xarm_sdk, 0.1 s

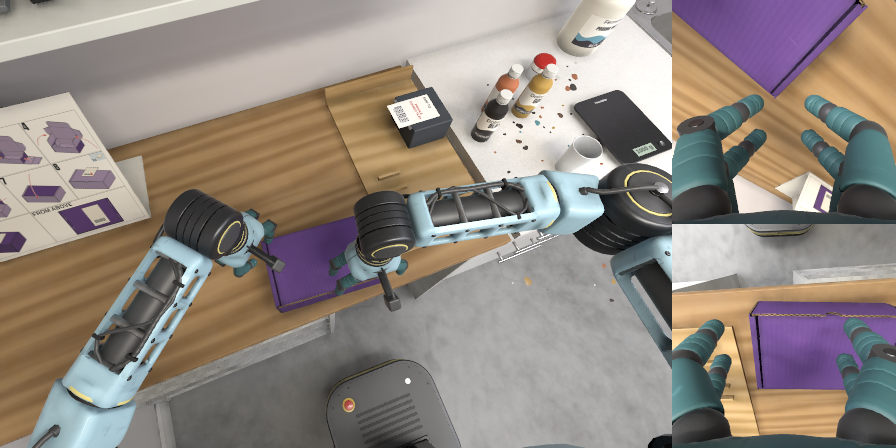R 426 16 1047, 0 0 -100, 3 100 0, 103, tips 18 -60 131, 19 60 131, -19 60 131, -19 -61 131. L 539 203 1061, 20 -8 -98, -60 78 -19, 34, tips 19 25 131, 19 -25 131, -19 -25 131, -19 25 131. Base. Camera 302 127 1638, 36 -14 -92, -34 -94 1
right.set_servo_cartesian([425.6, 16.4, 1046.6, -179.8, 0.1, 178.5])
right.set_gripper_position(786)
right.move_thumb(18.3, -59.7, 131.3)
right.move_index(18.6, 59.8, 131.4)
right.move_middle(-18.6, 59.9, 130.8)
right.move_ring(-18.6, -60.7, 131.2)
left.set_servo_cartesian([539.4, 203.3, 1060.9, -169.2, 6.3, -141.2])
left.set_gripper_position(262)
left.move_thumb(18.6, 25.4, 131.3)
left.move_index(18.6, -25.3, 131.0)
left.move_middle(-18.6, -24.9, 131.3)
left.move_ring(-18.6, 24.8, 131.2)
base.move(0.0, 0.0, 0.0)

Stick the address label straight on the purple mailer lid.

right.set_servo_cartesian([426.3, 13.9, 1046.1, -180.1, 0.0, 178.5])
right.set_gripper_position(790)
right.move_thumb(18.4, -59.9, 131.3)
right.move_index(18.6, 60.1, 131.3)
right.move_middle(-18.6, 59.9, 130.7)
right.move_ring(-18.6, -60.3, 131.0)
left.set_servo_cartesian([540.5, 200.6, 1060.8, -169.5, 6.4, -141.2])
left.set_gripper_position(266)
left.move_thumb(18.6, 25.7, 131.6)
left.move_index(18.6, -25.6, 131.4)
left.move_middle(-18.6, -25.3, 131.4)
left.move_ring(-18.6, 25.2, 131.3)
base.move(13.6, -47.9, 1.0)
